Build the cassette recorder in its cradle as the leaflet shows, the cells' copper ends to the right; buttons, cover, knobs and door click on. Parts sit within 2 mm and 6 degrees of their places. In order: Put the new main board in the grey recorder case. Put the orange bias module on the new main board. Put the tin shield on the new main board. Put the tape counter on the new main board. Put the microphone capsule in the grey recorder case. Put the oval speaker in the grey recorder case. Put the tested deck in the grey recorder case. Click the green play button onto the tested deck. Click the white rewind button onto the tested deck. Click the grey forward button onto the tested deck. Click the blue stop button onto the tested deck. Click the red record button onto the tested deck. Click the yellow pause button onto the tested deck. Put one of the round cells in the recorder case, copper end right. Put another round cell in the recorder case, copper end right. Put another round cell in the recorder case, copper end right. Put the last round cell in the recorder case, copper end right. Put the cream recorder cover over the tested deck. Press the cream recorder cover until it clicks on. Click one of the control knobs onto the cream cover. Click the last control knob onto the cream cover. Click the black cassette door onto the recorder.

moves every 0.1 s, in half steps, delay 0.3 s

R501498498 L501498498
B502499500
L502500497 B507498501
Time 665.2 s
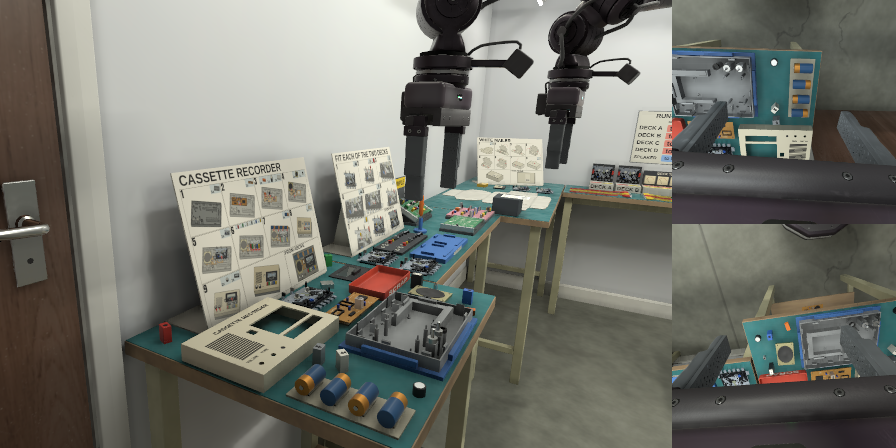C514 R596517449500600500446500416110e670435464 L528521389500600500446500416110e542446316

B515496502
R499502502 B523493503
B529491504
B535489505
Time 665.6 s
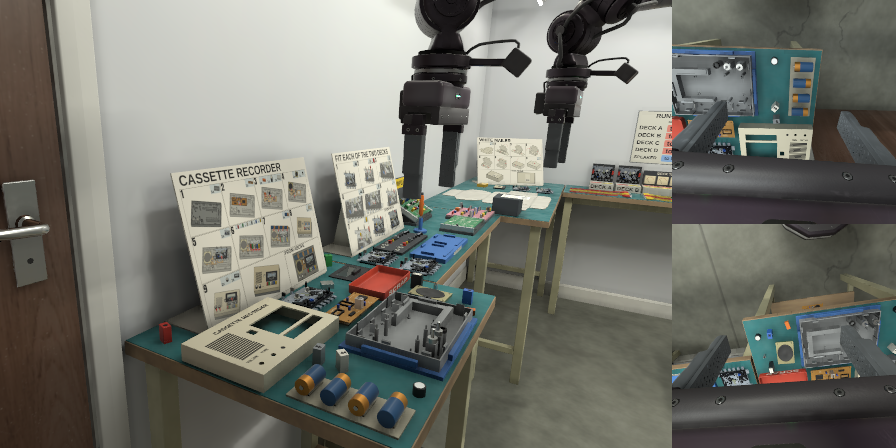C514 R594516451500600500446500416110e667435466 L526521390500600500446500416110e540446318

B540488506
B544487507
B547486507
B549486507
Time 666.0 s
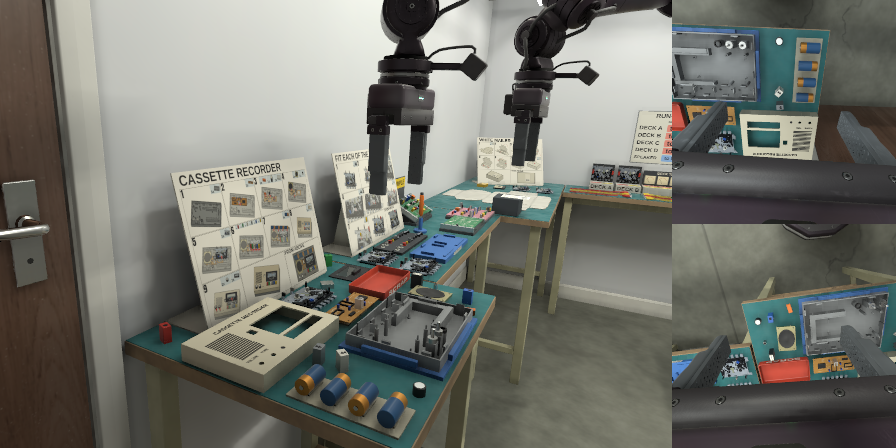C514 R580517464500600500448500415110e655435478 L513521402500600500448500415110e530446329

B549486507
B549486507
B547486506
B544486506
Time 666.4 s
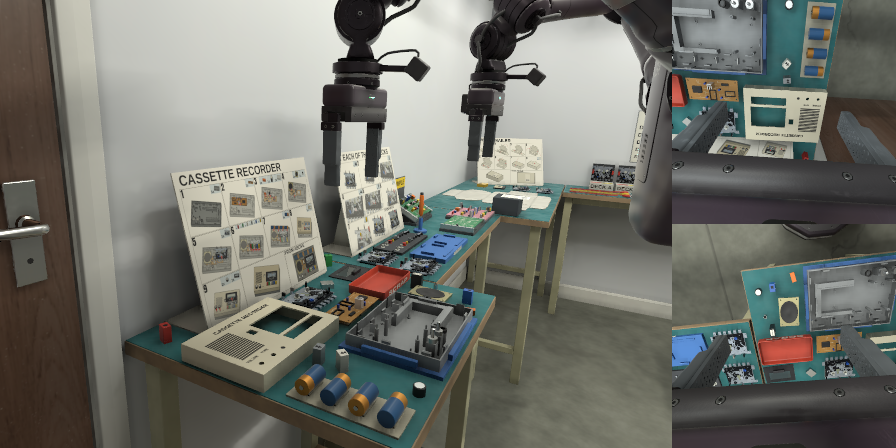C514 R565517477500600500450500414110e638435495 L499521414500600500449500414110e516446342

B540488506
B536489505
B530491504
B524493503
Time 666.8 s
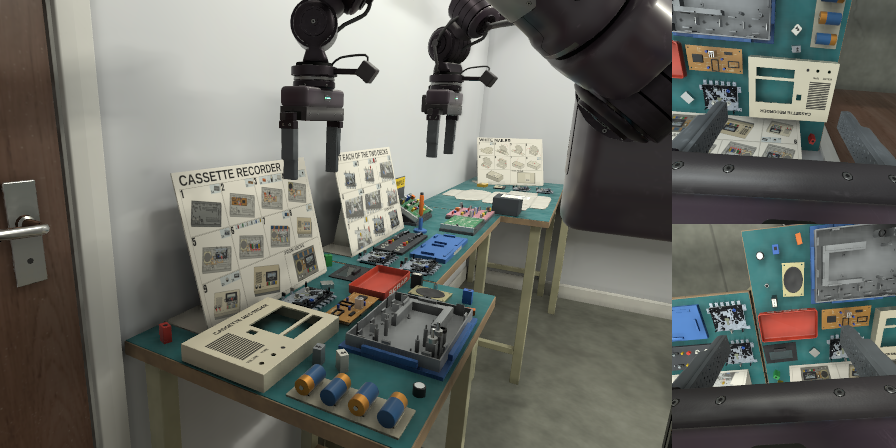C514 R549517491500600500451500413110e622435510 L485521427500600500451500413110e503446355

B516495502
B509497502
hold
hold
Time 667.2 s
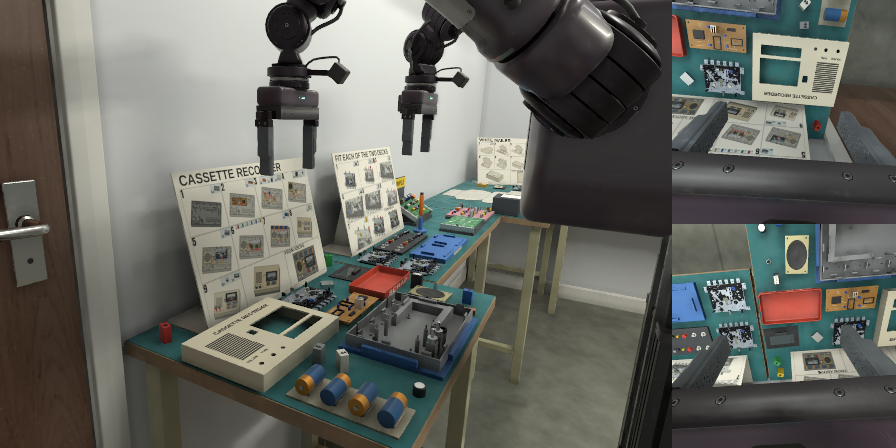C514 R540517499500600500452500412110e614435519 L476521434500600500452500412110e496446362

hold
hold
hold
hold
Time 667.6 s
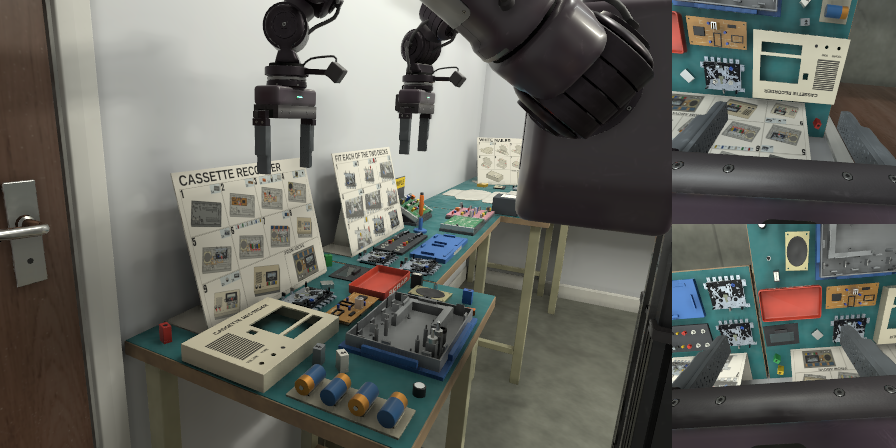C514 R540517499500600500452500412110e613435519 L477521434500600500452500412110e495446362

hold
hold
hold
R501490498e493490500 L501490498e498492506
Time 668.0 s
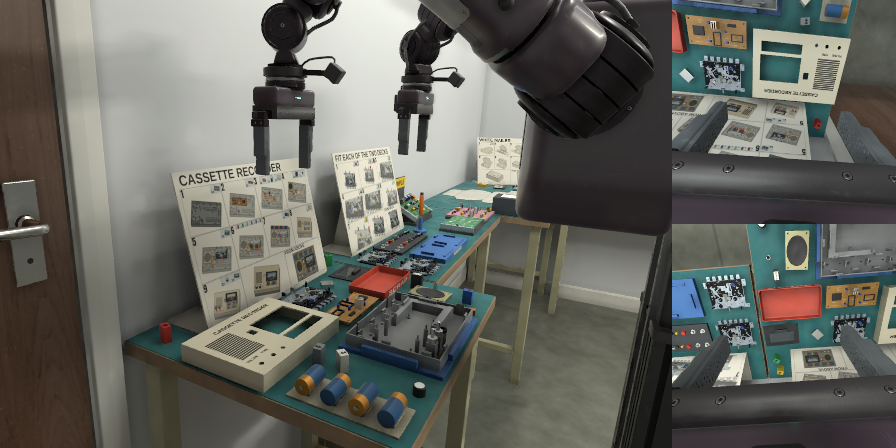C514 R540517499500600500452500412110e612435519 L476521434500600500452500412110e495446363

R501474498e493474500 L501476498e498476506
R501460498e494460498 L501460498e499462504
R502450497e495456497 L502450497e501456506
R502448497e496456495 L504446498e501456506
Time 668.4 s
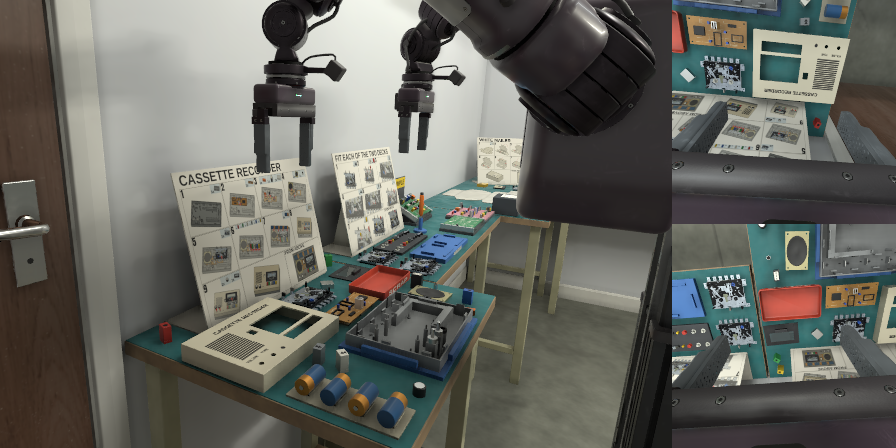C514 R540514499500600500452500412110e612432519 L476519434500600500452500412110e495443363

R503454499e495458497 L503454499e500460507
R503464499e493462500 L501464498e498464506
R501478498e489470505 L501478498e495472504
hold
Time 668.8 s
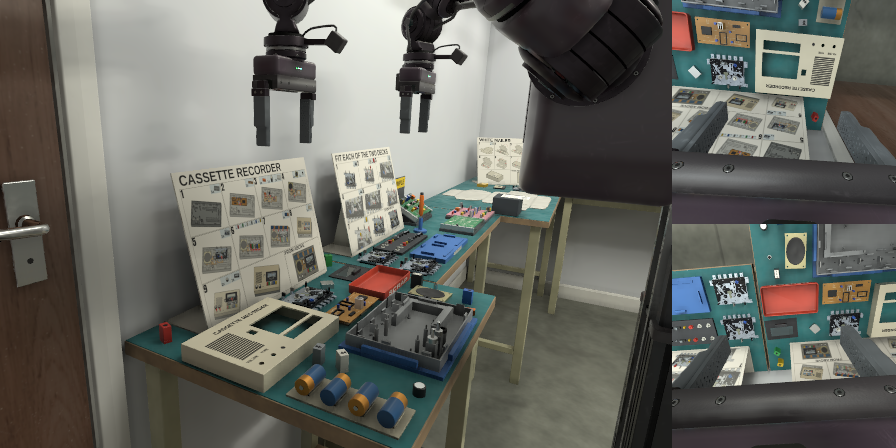C514 R540504499500600500452500412110e613423518 L476508434500600500452500412110e496434363

L501500498
hold
hold
hold
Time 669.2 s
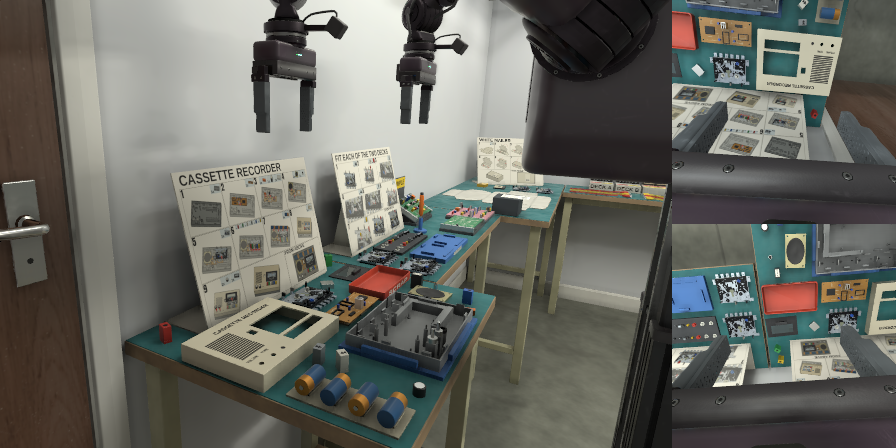C514 R540501499500600500452500412110e612419519 L476505434500600500452500412110e495430363

L499508480500524500500e511484491
L496520463500552500500e521470476
L493530447502576501500e518480464
L491538436500592500500e507498454
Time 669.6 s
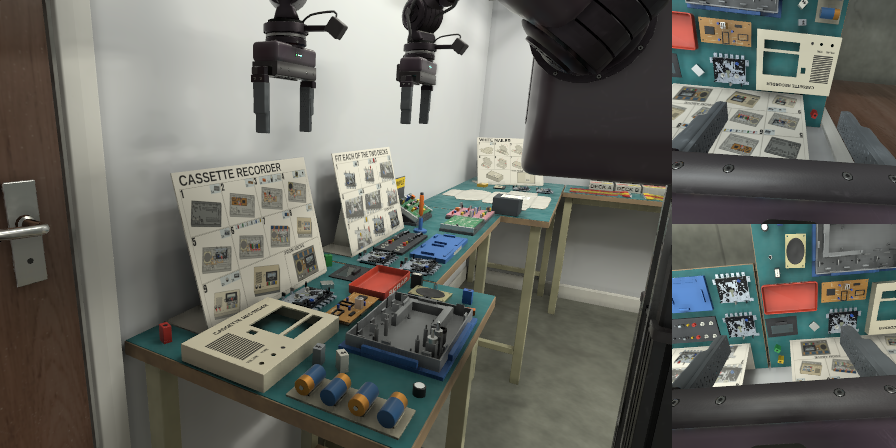C514 R540501499500600500452500412110e612419519 L476506433500600499446500416110e496429362

L491542433500598500500
L489542434500598500500
L488542436500600500500
L490542437500598500500e499526453
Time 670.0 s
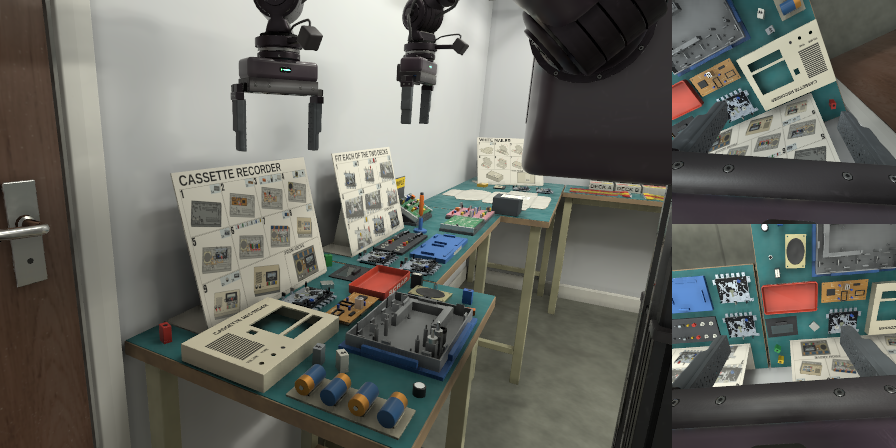C514 R540501499500600500452500412110e612419519 L474514420500600500406500466110e499427351

L493536447502582501500e495532458
L497528459500562500500
L499516477499534502500
hold
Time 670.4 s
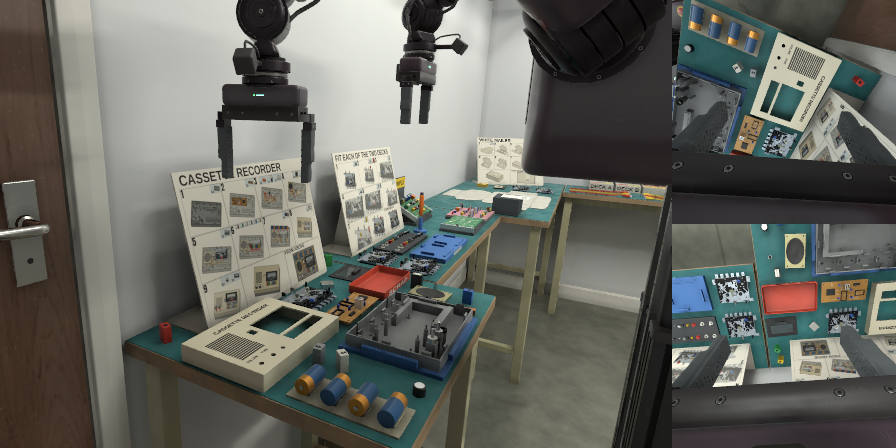C514 R540501499500600500452500412110e612419519 L471524407500600501406500535110e499432340

L503498499
hold
hold
R503498499
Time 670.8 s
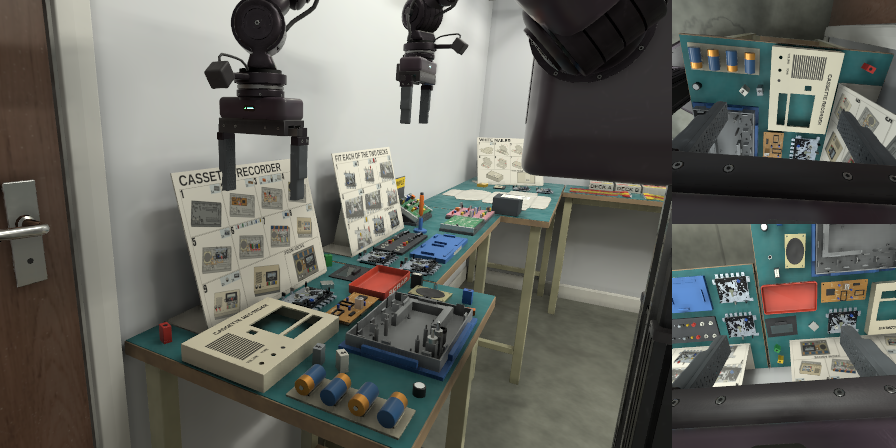C514 R540501499500600500452500412110e612419519 L471526404500600500413500549110e499433338

R504496505
R504494512501502503500
R506494519501504503500e513498499
R510492524499504504500e518498498
R511490530501504506500e524502500
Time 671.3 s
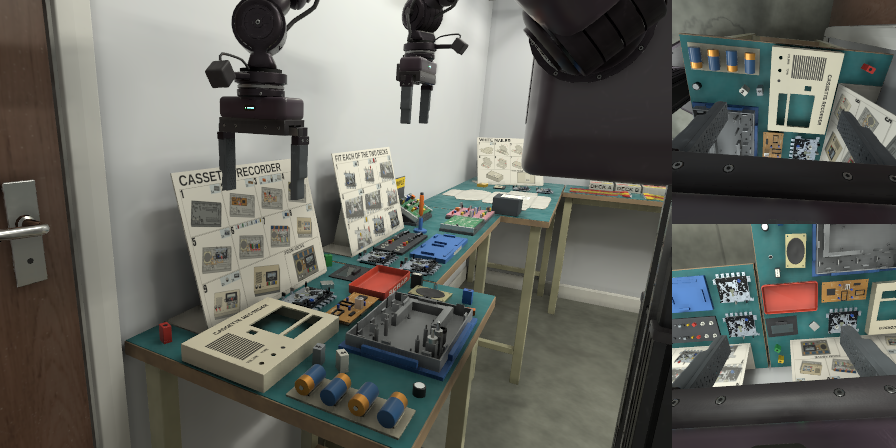C514 R540501500500600500452500412110e613419519 L471526404500600500412500548110e499433338

R515490535501504506500e526504501
R517488539500506507500e532504500
R518488541499506509500e536506501
R521488544499506509500e539510500
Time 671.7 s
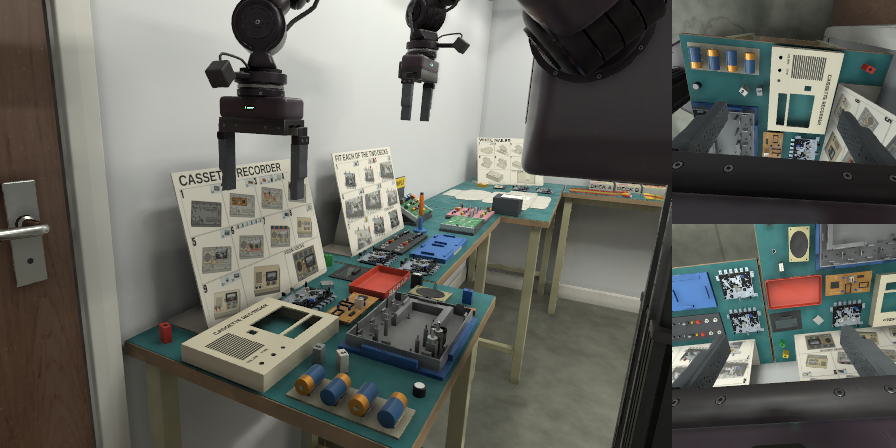C514 R542499507496600500449498414110e619420519 L471526404500600500412500548110e499433338

R524490546499506509500e540514501
R526492547498506511500e543518501
R529494546495506511500e545522502
R531498543495504511500e547528503
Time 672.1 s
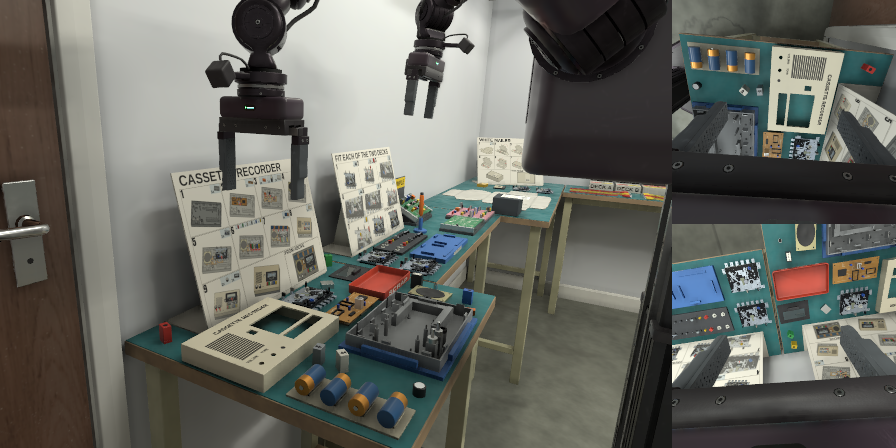C514 R546497517489599499446493416110e630423520 L471526404500600500412500548110e499433338

R529504539495502511500e545532505
R528508534494500513500e543538505
R527514528493498514500e540542506
R521520522491496513500e538548509
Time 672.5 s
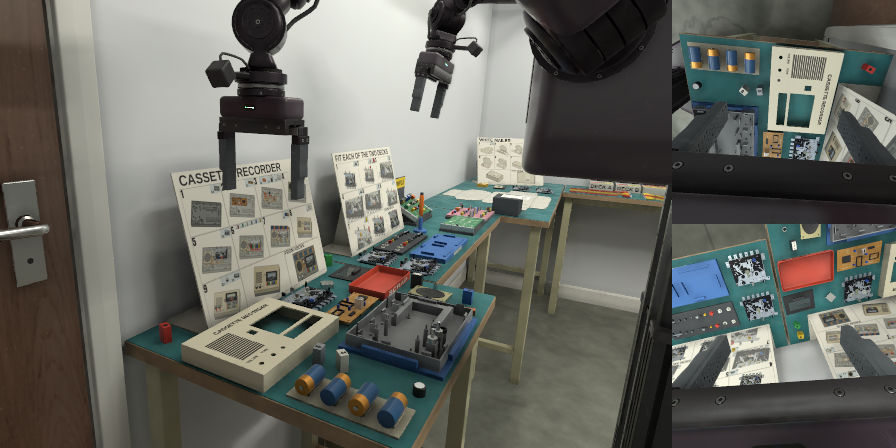C514 R551496526481598496444486418110e641429521 L471526404500600500412500548110e499433338

R516524516490494515500e529552510
R512528508490490515500e525558513
R503532499490486515500e517558514
R494534491490484515500e507560517
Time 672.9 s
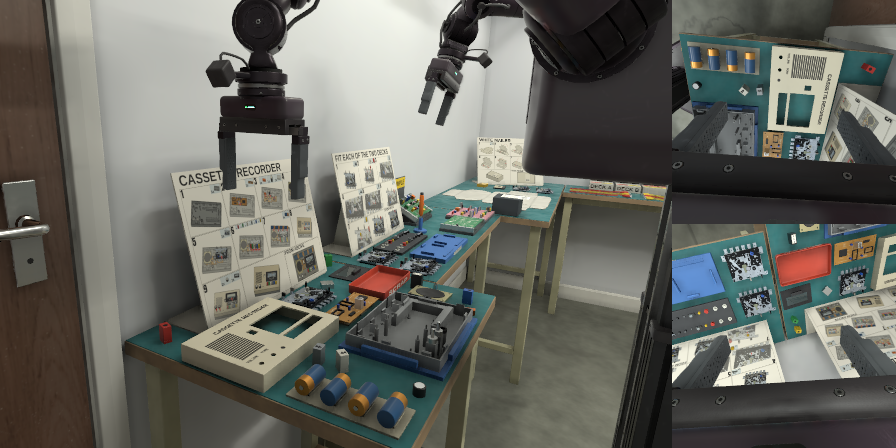C514 R556501532470594487449473419110e650441522 L471526404500600500412500548110e499433338

R488536482490480515500e498564520
R479536474493476514500e491562523
R472536466493474514500e480564525
R468534458495472514500e470562526
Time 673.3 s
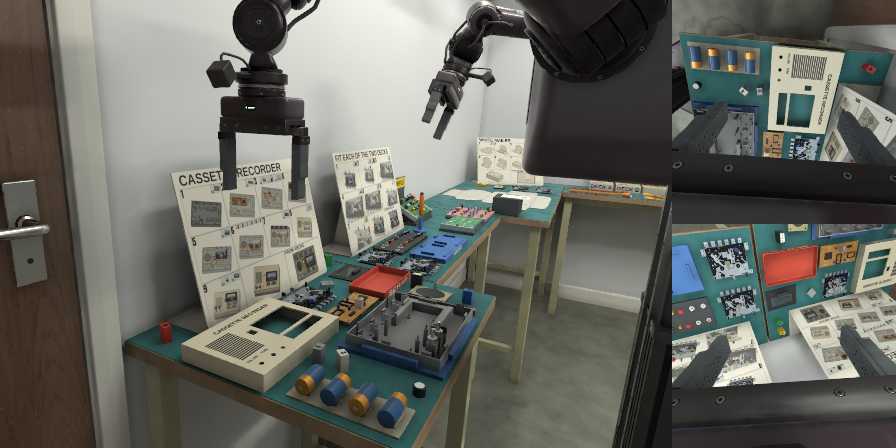C514 R555507532462590477461462416110e653454526 L471526405500600500412500548110e499433338

R464532453498468513500e463554525
R460526448501464513500e455544527
R460524446502462511500e449540528
R460522446503462509500e444530525
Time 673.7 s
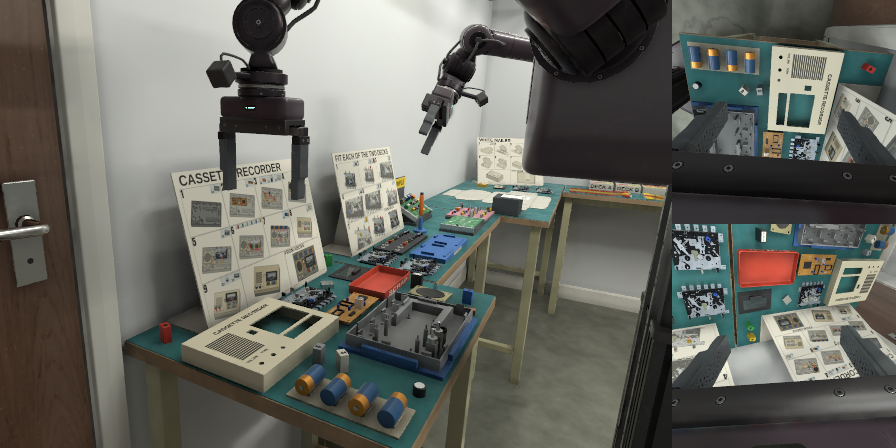C514 R549515525459584464484455412110e648466530 L471526405500600500412500548110e499433338

R461520447508462510500e444518522
R466516450510460510500e440508520
R472514452513460506500e438498516
R475514459515462506500e438490516 L501498498
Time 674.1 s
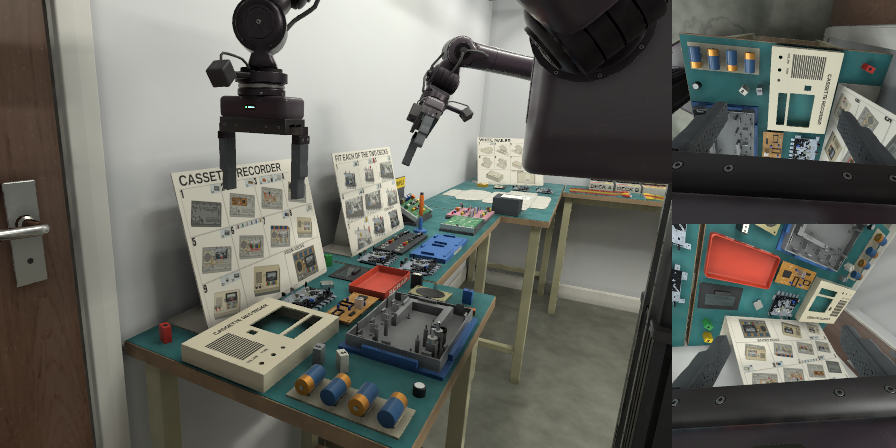C514 R538522512465582454517457411110e637472535 L471526405500600500412500548110e499433338

R479514464517462504500e437486515
R483512471518462502500e439474511
R489510480520464502500e445464506
R492510490522466500500e449462504
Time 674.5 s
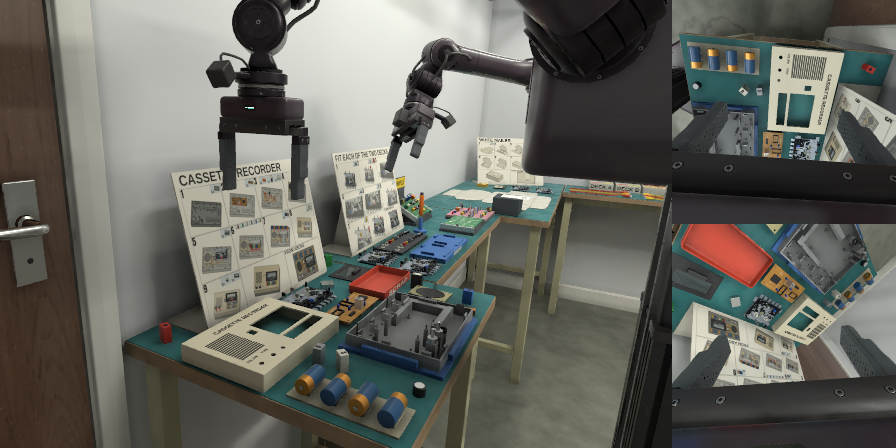C514 R533525504474585454542467416110e624470539 L471526405500600500412500548110e499433338

R497510498522470500500e451466498
R499506504523472499500e461458497
R502504511523474499500e460456492
R502502518523476499500e465458491
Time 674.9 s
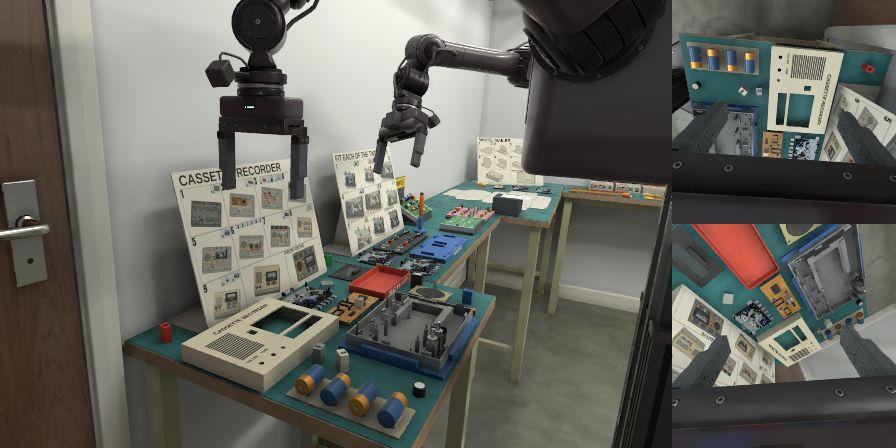C514 R530528501486592463566481427110e613463539 L471526405500600500412500548110e499433338

R504500522521480498500e471458490
R506498526521482498500e475458487
R505494528521484498500e477460487
R506492526519486496500e477464487
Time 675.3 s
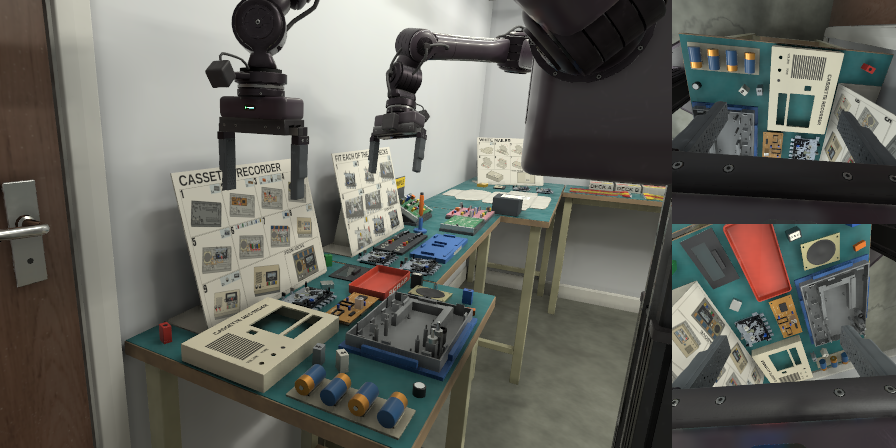C514 R530529504492597475577490437110e607453537 L471526404500600500412500548110e499433338

R508492527518488495500e482466488
R508494527515490496500e485470487
R507492522512492496500e488476489
R506492519509494497500e490480490
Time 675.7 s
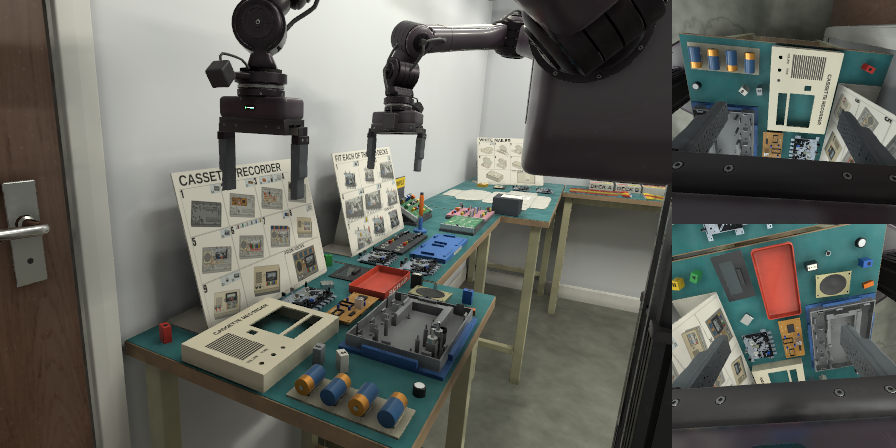C514 R531528510497599489584497446110e604445535 L471526405500600500412500548110e499433338

R505494513508496498500e491482492
R503496509506498499500
R504496505503498499500
hold
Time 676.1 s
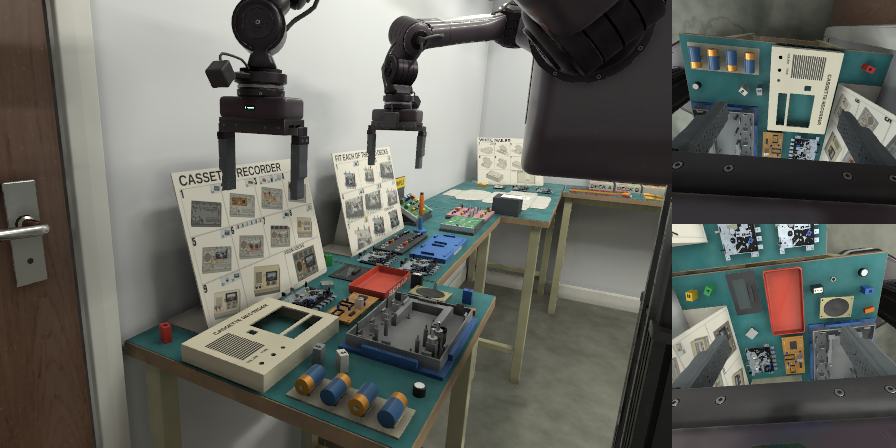C514 R532526515500600498587499451110e603441533 L471526404500600500412500548110e499433338

hold
hold
hold
hold
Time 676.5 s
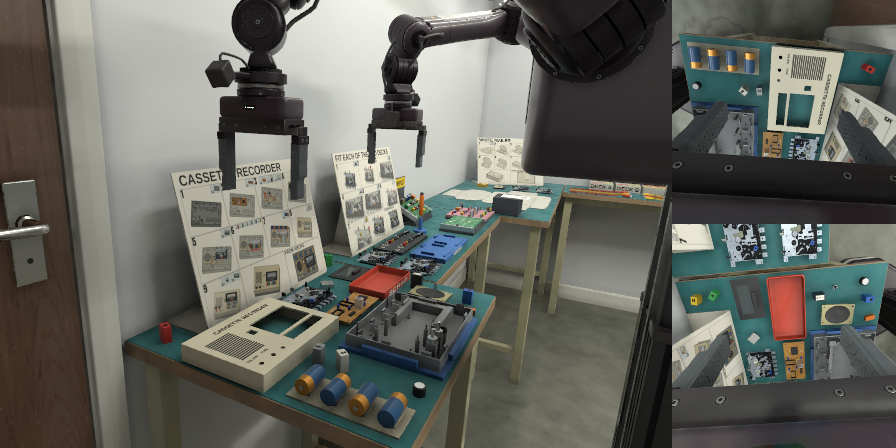C514 R532526516500600500587500451110e603440532 L471526404500600500412500548110e499433338

R504498498
hold
R502498497
R502498497
hold
L503500499500500500460
L510506510500500500460
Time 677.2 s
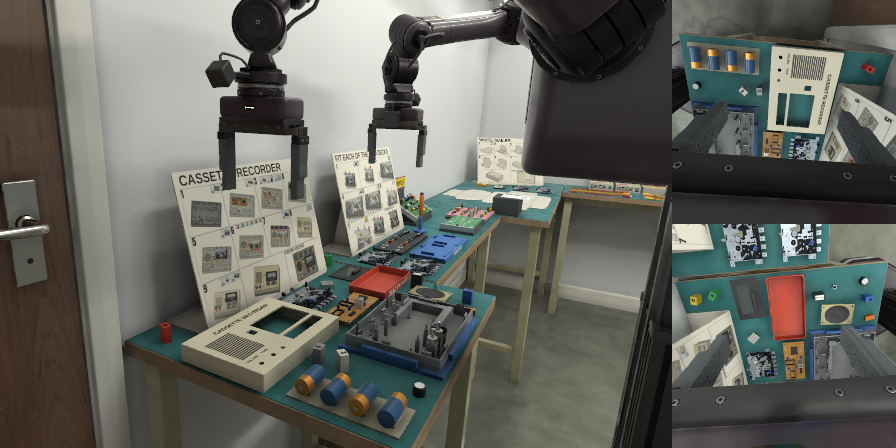C514 R533526516500600500587500451110e603440532 L471526404500600500412500548110e499433338

L522516525500500500460
L534536545e472522537
L546554563500500500460e463532557
L555566575500500500460e465528575
L561570581500500500460e469526590
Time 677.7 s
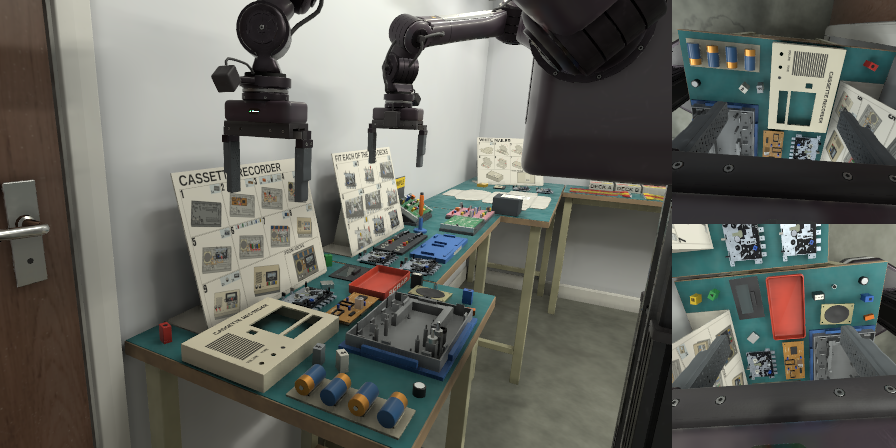C514 R533526516500600500587500451110e603440532 L475530410500600500412500548089e496435343

L561572584502500501469e475530599
L560572582e481536601
L561572581e487546603
L561572581e496548604
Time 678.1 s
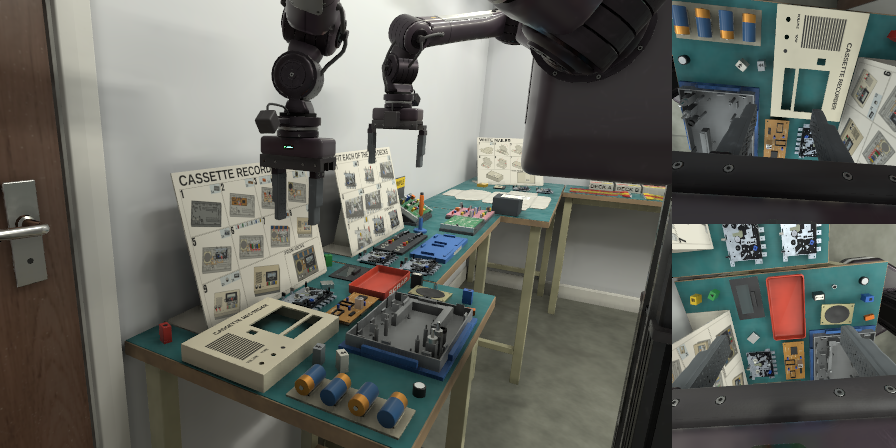C514 R532526516500600500587500451110e603440532 L485543425500600499412500548038e489441362

L559572580e507552607
L558570579e514558602
L555568575e521556592
L550562568
